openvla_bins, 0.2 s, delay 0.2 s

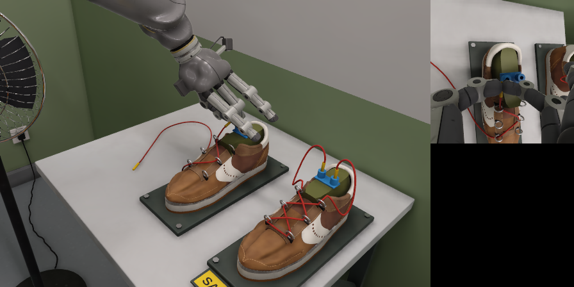R 39 -55 849, 51 71 48, 54 17 -82, 0, tips 0 -12 158, 30 103 172, 0 8 161, -30 111 168. Camera 551, 3 -84 -54

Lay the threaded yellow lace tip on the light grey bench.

119 122 135 123 101 118 0 128 129 127 128 126 129 128 127 127 128 127 129
